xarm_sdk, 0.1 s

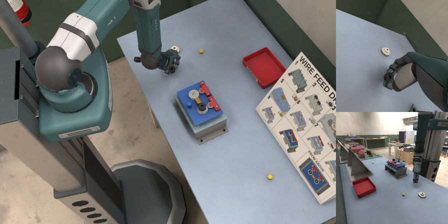R 352 328 886, 1 1 -100, 69 73 1, 22, tips 15 26 124, 24 63 125, 6 64 126. Base. Camera 315 -617 2138, -1 51 -86, 98 -18 -12
arm.set_servo_cartesian([352.2, 327.8, 885.6, 179.2, 0.2, 136.5])
arm.set_gripper_position(199)
arm.move_thumb(15.5, 26.1, 124.4)
arm.move_index(23.7, 63.1, 125.4)
arm.move_middle(6.2, 64.1, 125.7)
base.move(0.0, 0.0, 0.0)

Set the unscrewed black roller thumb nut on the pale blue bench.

arm.set_servo_cartesian([350.9, 329.8, 870.5, 179.1, 0.2, 136.6])
arm.set_gripper_position(67)
arm.move_thumb(16.5, 38.5, 121.4)
arm.move_index(22.7, 56.7, 123.6)
arm.move_middle(5.7, 57.1, 123.4)
